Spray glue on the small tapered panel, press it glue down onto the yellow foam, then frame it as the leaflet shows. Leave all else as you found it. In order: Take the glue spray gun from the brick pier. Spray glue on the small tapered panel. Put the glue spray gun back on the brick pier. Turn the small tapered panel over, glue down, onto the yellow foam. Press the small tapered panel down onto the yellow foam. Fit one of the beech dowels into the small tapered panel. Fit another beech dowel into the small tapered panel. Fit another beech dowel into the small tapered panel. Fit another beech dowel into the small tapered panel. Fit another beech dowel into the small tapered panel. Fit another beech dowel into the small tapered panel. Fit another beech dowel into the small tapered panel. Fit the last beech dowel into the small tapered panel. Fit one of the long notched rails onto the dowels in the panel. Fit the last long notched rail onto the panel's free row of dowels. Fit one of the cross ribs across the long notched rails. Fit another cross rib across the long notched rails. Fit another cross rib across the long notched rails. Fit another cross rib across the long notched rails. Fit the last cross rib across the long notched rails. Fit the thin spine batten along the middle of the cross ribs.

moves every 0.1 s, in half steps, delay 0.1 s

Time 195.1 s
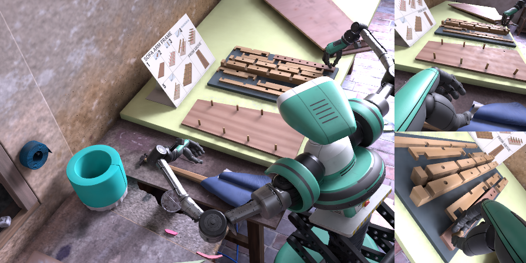C545 R630836679498600502401498512003t515538625i524554626m507557626r490540566l479539560e673802599 L465818528566575495495498400031t515476624i522430626m504430625r487429621l473428609e475806440

Rt500507497i499498498m499497498r500500497l500500497
Rl501500497
R500490500t500508498i499497499m500495498r500500497
R500474500r500500497l501501498
R497448497l500500498
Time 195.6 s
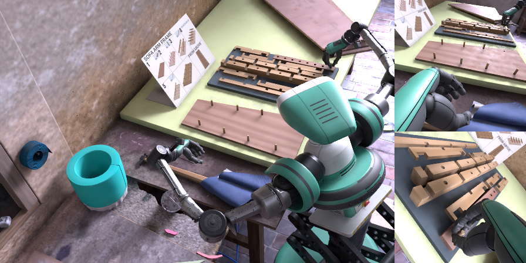C545 R630834679498600502401498512000t515540624i524553625m506557625r490540563l479539557e673802600 L465819528566575495495498400031t515476624i522430626m504430625r487429621l473428609e475806440

R490424492500498500500r500500497l500500498
R467424474502492501500r500500497l500500498
R435450450503484499500
R412476430503480499500
R405490421500478500500i500498500r500501499l500501498
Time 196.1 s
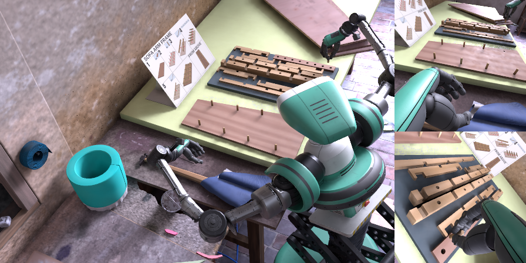C545 R620820671499600503400498504000t515540624i523552625m507558625r490540559l479540554e673801600 L465818528566575495495498400031t515476624i522430626m504430625r487429621l473428609e475806440

R405496414500478500500
R408498411499476502500
R412498406499476502500m499494498r500501499
R415500403499478502500
R420502401499478502500
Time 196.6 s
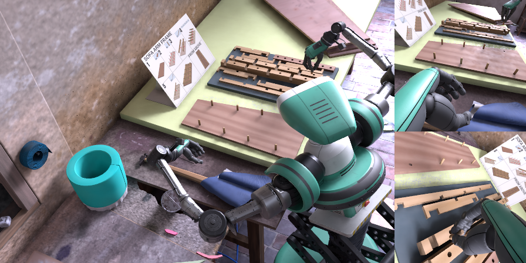C545 R596819649499600504401499483000t515540624i524552625m506557625r490541558l478541552e674801599 L465819528566575495495498400031t515476624i522430626m504430625r487429621l473428609e475806440

R423504397499476502500
R426504394497476501500
R431506392497478501500
R437506389497478501500
R442508387497476501500
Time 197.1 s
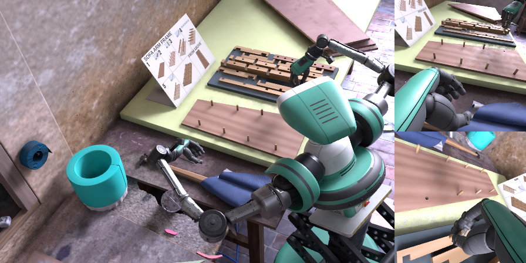C545 R577820622498600503407500464000t516540624i524552625m506557626r490542558l478541552e669803603 L465819528566575495495498400031t515476624i522430626m504430625r487429621l473428609e475806440

R450518394496478499500e473508523
R458536407496482499500e480504516
R473552436497486501500
R488566468
R498554493
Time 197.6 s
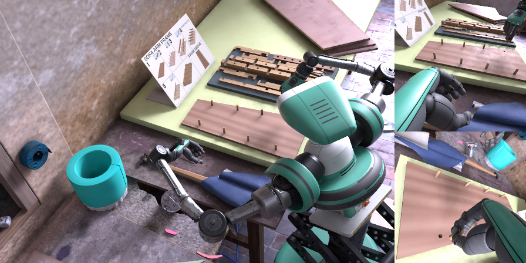C545 R566829599499600501414500449000t516540624i524552625m506557626r490542558l478541552e666804606 L465819528566575495495498400031t515476624i522430626m504430625r487429621l473428609e475806440

R500528500t499506498r499501499
Rt498505498i499499499
Rt498504499i499500500m500495498r500500501l500500501
hold
Rm500496498l501500502
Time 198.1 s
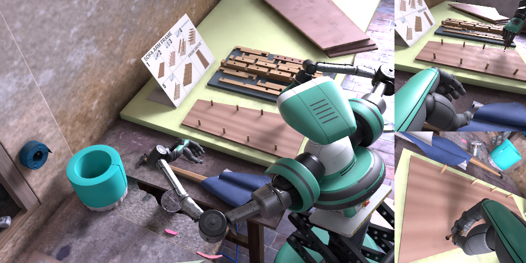C545 R566835599499600501414499449000t515539624i523552625m506557626r490542558l478541552e666805605 L465818528566575495495498400031t515476624i522430626m504430625r487429621l473428609e475806440

Rr500500501
R502496501
hold
hold
hold
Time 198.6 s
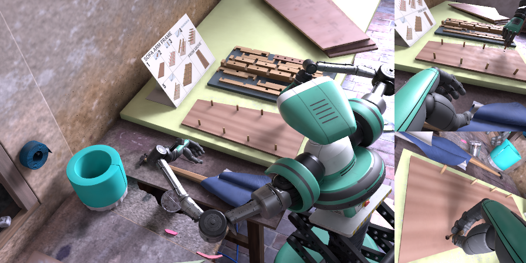C545 R566834599499600501414499449000t515539625i523553626m506557625r490542559l479541554e667805605 L465818528566575495495498400031t515476624i522430626m504430625r487429621l473428609e475806440

R501508498498500499500
R501516496496500501500
hold
R501504498
hold
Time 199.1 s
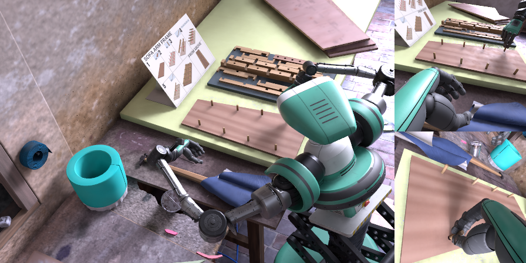C545 R566837599498600499414498449000t515539625i523553626m506557625r490542559l479541554e667805605 L465819528566575495495498400031t515476624i522430626m504430625r487429621l473428609e475806440

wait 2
R502504501
R502508501
R500510500
R500510500
hold
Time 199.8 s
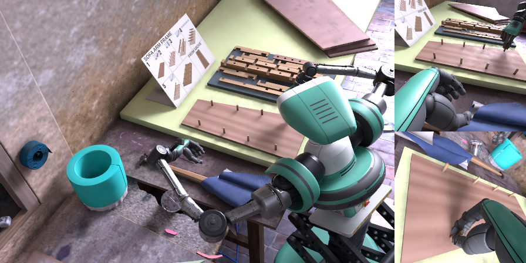C545 R566839599498600499414498449000t515539625i523553626m506557625r490542559l479541554e667805605 L465819528566575495495498400031t515476624i522430626m504430625r487429621l473428609e475806440

hold
R500500500
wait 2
R501504498
R501510498
hold
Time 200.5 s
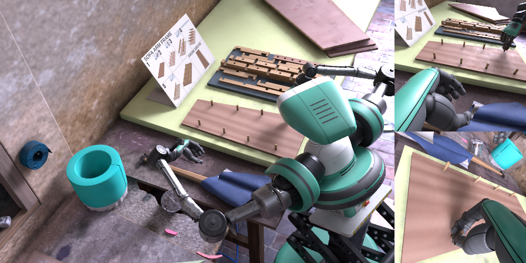C545 R566840599498600499414498449000t515539625i523552626m506557625r490542559l479541554e668805604 L465819528566575495495498400031t515476624i522430626m504430625r487429621l473428609e475806440

hold
Rt499505498
Rt499506498i500499499m500495498
Rr500500499l500500499
Rt499500500i501507502m500498499r500499500
Rt499483503i502521504m500510502r500496512l502497504
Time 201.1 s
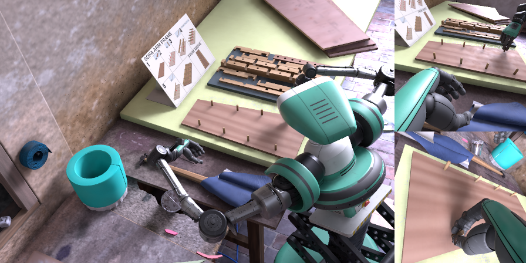C545 R566840599498600499414498449001t515539625i524553625m506557625r490542559l479541553e668805604 L465819528566575495495498400031t515476624i522430626m504430625r487429621l473428609e475806440

Rt499470502i501535503m500532503r499505542l503495525
Rt501460500i499541498m499545501r496540561l499515549
Rt502464496i498530496m498535499r494569548l492550549
Rt501475496i496520496r498561521l490562527
Ri497508498m499509498r500527502l493550501
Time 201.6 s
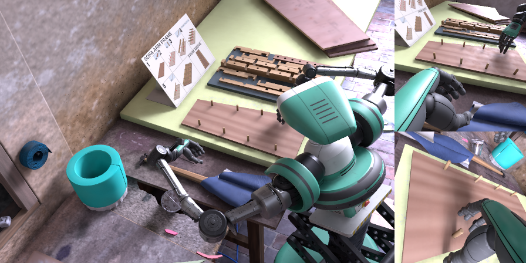C545 R566840599498600499414498449093t515493624i523601625m504601626r485597623l474579610e668805604 L465818528566575495495498400031t515476624i522430626m504430625r487429621l473428609e475806440

Ri498505499r502510498l500520495
Rl501508496
Rt500505501i500499500m500499500r500501499l501497501
Rt500510501i500495501m500493500r500492500l500490504
Rt500513501i500490501m500488500r500487500l500488504
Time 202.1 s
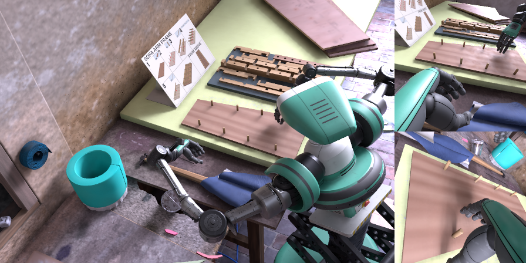C545 R566840599498600499414498449094t515493624i521601626m504604625r487603621l473594607e668805604 L465818528566575495495498400031t515476624i522430626m504430625r487429621l473428609e475806440

Rt500513500i500491500m500488500r500488500l499488502
Rt500512500m500488500r500488500l499490500
Rt500512500i500493499m500488500r500488500
Rt500514500i500491499m500488500r500488500l500494499
Rt500512500i500490500m500488500r500488500
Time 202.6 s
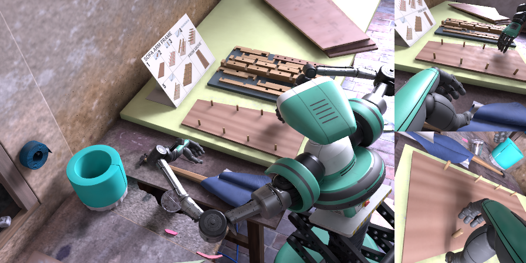C545 R566840599498600499414498449058t515512624i521587626m504584625r487583621l472578609e668805604 L465819528566575495495498400031t515476624i522430626m504430625r487429621l473428609e475806440

Rt500509500i500489500m500488500r500493500
Rt500502500i500489500m500495500r500495500
Rt500502500i500495500m500496500r500496500
Rt500498500m500499500r500497500
Rt500504499i500499499m500497499
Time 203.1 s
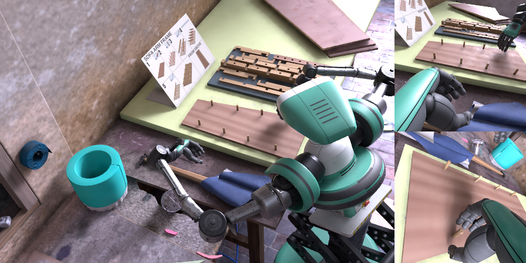C545 R566840599498600499414498449039t515520624i521575625m504573625r488573621l473575609e668805604 L465819528566575495495498400031t515476624i522430626m504430625r487429621l473428609e475806440

Rt500499500i500499500m500499500
Rt500504500i500497500m500499500
Rt500506499i500496500m500499500
R500496500t500501500i500498500m499500500
R500482500t500498500m500501500
R502460501m500501500
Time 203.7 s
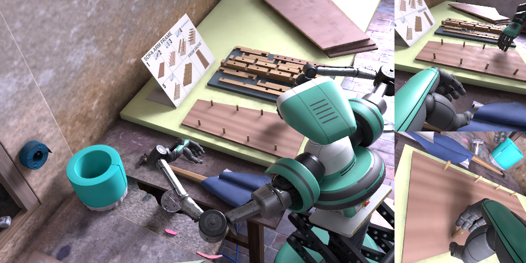C545 R566839599498600499414498449034t515523624i521572625m504572625r488573621l473575609e668805604 L465819528566575495495498400031t515476624i522430626m504430625r487429621l473428609e475806440

R500436506499504497500
R495420513496510494500
R490434530491524490500
R483464549484538484500
R481488561481548481500
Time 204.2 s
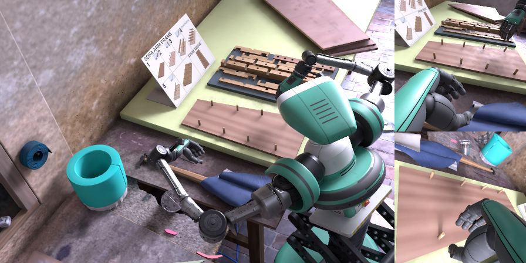C545 R565824605504600492407501464036t515521624i521572625m504573625r488573621l473575609e661805609 L465818528566575495495498400031t515476624i522430626m504430625r487429621l473428609e475806440

R480498563482550479500
R482498564486550478500
R480498563486550478500e464496517
R480498563488550479500
R483500562491552478500
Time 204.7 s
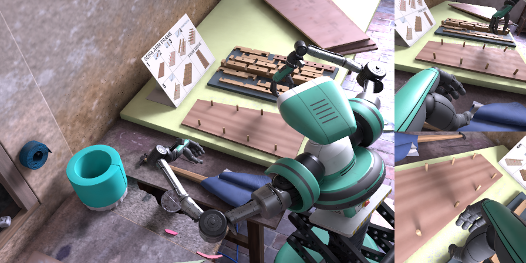C545 R560823620515595472402517507036t515521624i521572625m504573625r488573621l473575609e651805614 L465818528566575495495498400031t515476624i522430626m504430625r487429621l473428609e475806440

R485500562495552477500
R487500563497552478500
R487498563499552478500
R489498562501552479500
R489498562503552480500
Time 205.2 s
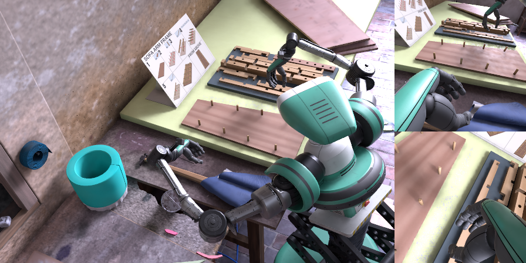C545 R557822636517590460421537548036t515521624i521572625m504573625r488573621l473575609e640804617 L465819528566575495495498400031t515476624i522430626m504430625r487429621l473428609e475806440

R493498563507552481500
R495498564510552482500
R497496563512554483500e469480504
R497496563513554486500e467478503
R502496562517552487500e467482503
